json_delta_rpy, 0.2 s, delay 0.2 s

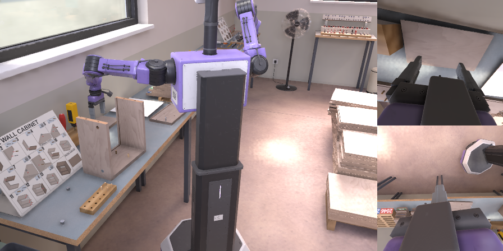R 477 -418 1171, 0 -1 -100, -90 44 -1, 0. L 492 522 895, -1 0 -100, 81 -58 0, 89. Base. Camera -1383 510 1663, 87 -25 -42, -27 -96 1

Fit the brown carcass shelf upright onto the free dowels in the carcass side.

{"left": {"position": {"x": 0.6, "y": 1.3, "z": -2.2}}}
